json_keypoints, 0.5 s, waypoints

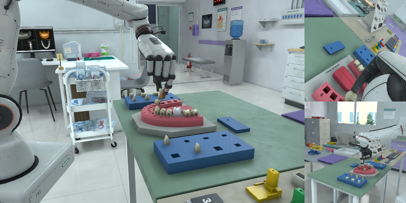R 508 273 111, 0 -1 -100, 65 -76 1, 8, tips 21 46 176, 22 87 178, 9 64 89, -15 61 80, -32 60 73. Base. Camera 571 -543 301, -12 95 -28, 99 12 -2
{"arm": {"points": [507.5, 274.0, 231.4, 498.8, 283.4, 111.3, 516.6, 262.4, 111.5], "thumb": [21.3, 46.3, 176.4], "index": [21.9, 86.9, 177.6], "middle": [9.4, 63.6, 89.2], "ring": [-14.7, 61.3, 80.2], "little": [-31.6, 59.8, 72.9]}, "base": [0.0, 0.0, 0.000]}

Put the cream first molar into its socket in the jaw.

{"arm": {"points": [505.5, 275.8, 190.6, 501.2, 282.3, 70.5, 513.9, 266.8, 70.9], "thumb": [22.5, 62.6, 171.5], "index": [24.5, 71.6, 172.7], "middle": [9.3, 63.6, 89.9], "ring": [-14.7, 60.9, 80.4], "little": [-31.0, 59.7, 72.9]}}
